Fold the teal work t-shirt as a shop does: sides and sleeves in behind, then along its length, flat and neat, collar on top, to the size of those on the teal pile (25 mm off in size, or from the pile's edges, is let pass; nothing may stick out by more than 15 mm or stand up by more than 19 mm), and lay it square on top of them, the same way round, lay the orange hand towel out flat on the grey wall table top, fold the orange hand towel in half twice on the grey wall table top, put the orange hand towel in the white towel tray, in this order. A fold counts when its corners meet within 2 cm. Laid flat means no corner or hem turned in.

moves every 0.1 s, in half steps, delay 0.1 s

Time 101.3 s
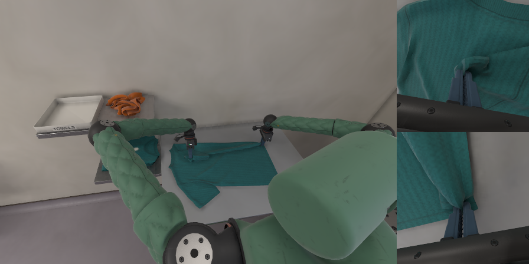C542 R620739480499600501495499600004e702636394 L491731441504594466488535593003e411623376

R502480492e489492510 L501490503
R502474490499500497500e489492508 L503488504
R503464488e493494506 L502484505
R504460486496500498500e496492503 L503482504503500499500
R506466487491500500500e489494510 L504484502
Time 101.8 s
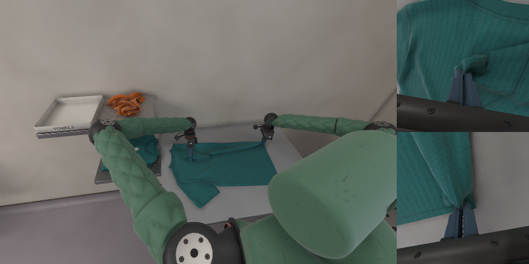C542 R620733478501600500495500600004e705632393 L492728443504594466488534593003e411621376

R504468486483500499500 L503482499
R502470486478500496500 L503482499
R502474486475500497500 L503486499
R503480488478500496500 L501488498
R504484491481502498500 L501488498
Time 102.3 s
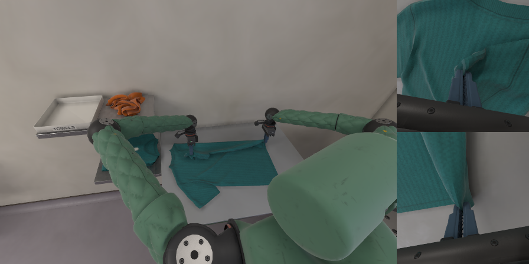C542 R622727475502599483495517598004e702630395 L493725443504594467488534593003e411620376

R502484492486500498500 L501488498
R502488492492500498500
R500492496496500500500
L499496497
R499496497
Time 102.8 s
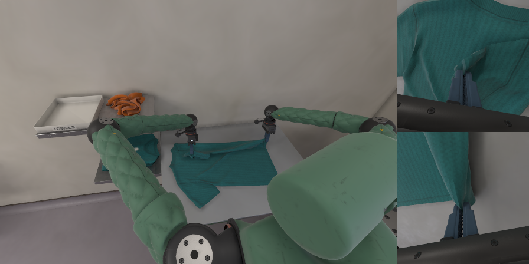C542 R622724474503597474496526596004e700630396 L493723443504594467488534593003e411620376

hold
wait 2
R501498498 L499498497
R501502498 L499502497
R501508498 L499508497e516508514
R501516498501500498500 L499516497
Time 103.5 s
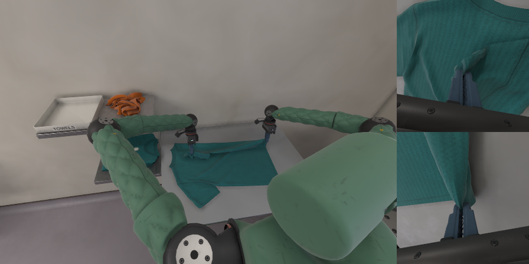C542 R622725474503597474496526596004e700631396 L493724443504594467488534593003e411620376

R501522498 L501522498498500499500
R502528501 L500530500
R500528504 L499530506
R498522513 L499526517
R498516523 L498518528
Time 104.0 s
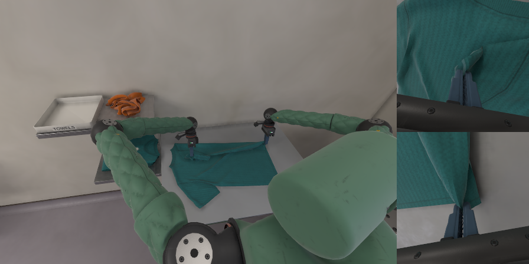C542 R623732475503597474496526596004e698634398 L494731445504594466488535593003e414625378

R497510530 L495512533e538520531
R497510530 L497512534
R496508531 L496512536
R497508534 L495512533
R499506530 L495510529
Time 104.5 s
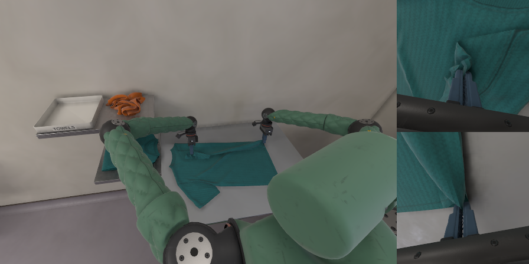C542 R622736483503597474496526596004e691637402 L493735454504594465488535593003e420628383

R497504525 L495508524
R497504521 L496508518
R497504516 L496506514
hold
hold
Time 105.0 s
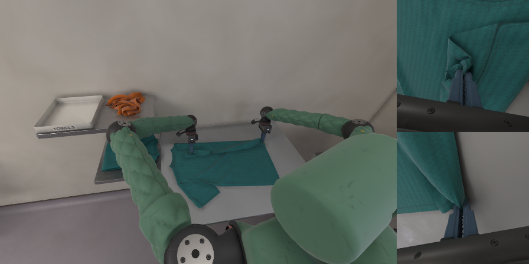C542 R622738489503597474496526597004e686639404 L493737459504594466488534593003e423630385

L496502500
L496502500
hold
hold
R497498501
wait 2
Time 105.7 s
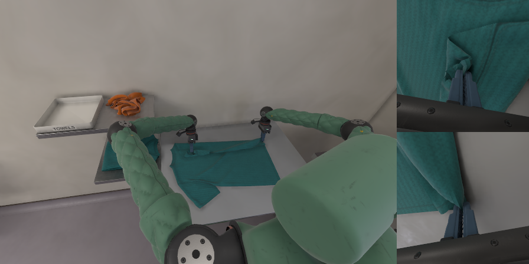C542 R622738489503597474496526597004e686639405 L493737459504594466488534593003e423631385

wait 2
R497496496503500499500 L495498496
R497496492506500501500 L495496491
R497496488508498502500 L494494484499502502500
R495494482510500502500 L495492478e502496501
R494494480513500502500 L496490471e500492500
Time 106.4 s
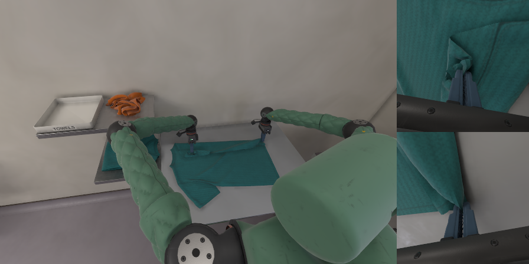C542 R622738488503598479495521598004e690638402 L493737458503594465489535593003e422629384

R498492477513500502500 L497490465
R498494477513500502500 L498494462
R500496480512500503500 L502496463
R501498485512500503500 L503498466
R502500487513500502500 L503500466500500500500
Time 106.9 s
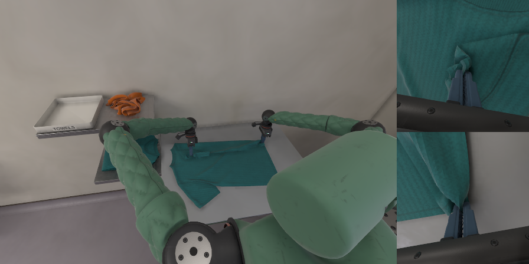C542 R621738484501599490495510599004e698636397 L493736449503594466488534593003e417627380

R501500485513500502500e507500494 L501502470506500501500
R499500484514500502500e506498496 L500504471515500501500
R498498486514500502500e507502494 L500504476517500501500e489494495
R498498486511500501500 L498506481513500500500
R498500490509500500500 L501504489511500501500
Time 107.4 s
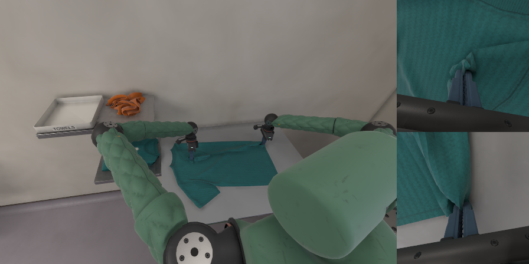C542 R622738480499600502495498600004e704634393 L493737443502597475488525596003e411624376

R501502494 L499504493506500501500
R500500496 L500502496504500502500
R499498497502500501500
hold
R499496497
